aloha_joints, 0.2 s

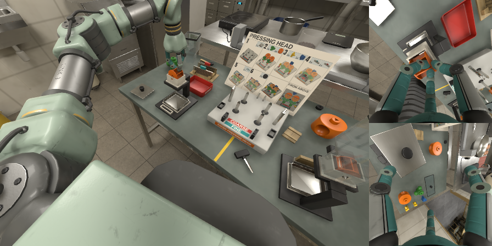R joints 125 65 -68 118 -150 156 -146, 403 -371 453, 54 -13 -83, 51 -74 44, 142, tips 0 -82 147, 71 41 147, -71 41 147. L joints 99 42 -89 72 -125 113 -23, 610 325 217, 11 -3 -99, 96 -25 11, 1, tips 0 9 147, 7 -4 147, -7 -4 147. Torso joints 319. Base. Head 27 52. Camera 93 33 566, 55 28 -79, 45 -89 0
[1.730, 0.740, -1.553, 1.249, -2.180, 1.974, -0.394, 0.01, 0.000, 0.009, 0.147, 0.007, -0.004, 0.147, -0.007, -0.004, 0.147, 2.175, 1.138, -1.190, 2.062, -2.615, 2.727, -2.542, 1.00, 0.000, -0.082, 0.147, 0.071, 0.041, 0.147, -0.071, 0.041, 0.147, 0.319, 0.000, 0.000, 0.000, 0.464, 0.907]

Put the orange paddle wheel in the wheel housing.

[1.712, 0.744, -1.549, 1.257, -2.181, 1.959, -0.383, 0.04, 0.000, -0.007, 0.138, -0.010, 0.009, 0.134, 0.009, 0.010, 0.134, 2.175, 1.138, -1.190, 2.062, -2.615, 2.727, -2.542, 1.00, 0.000, -0.082, 0.147, 0.071, 0.041, 0.147, -0.071, 0.041, 0.147, 0.319, 0.000, 0.000, 0.000, 0.462, 0.907]
